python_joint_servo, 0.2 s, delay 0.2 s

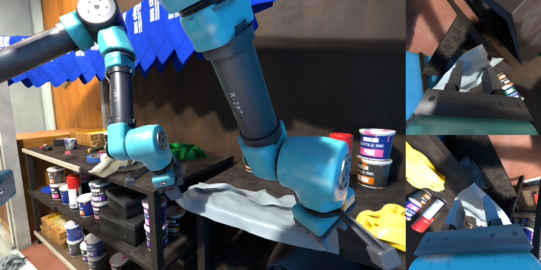R joints 6 59 88 -33 0 -71, 802 -266 755, 54 23 -81, -84 3 -55, 40. L joints -15 59 123 -113 48 99, 590 64 751, 43 33 -84, 31 82 48, 40. Camera 437 -517 999, 38 91 -14, 92 -39 -2
right.servo_j([0.101, 1.028, 1.537, -0.582, 0.008, -1.233])
right.gripper.move(0.040)
left.servo_j([-0.264, 1.023, 2.154, -1.968, 0.842, 1.720])
left.gripper.move(0.040)

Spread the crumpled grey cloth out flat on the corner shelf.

right.servo_j([0.148, 1.024, 1.626, -0.725, -0.229, -1.358])
left.servo_j([-0.294, 1.083, 2.170, -2.013, 1.050, 1.590])
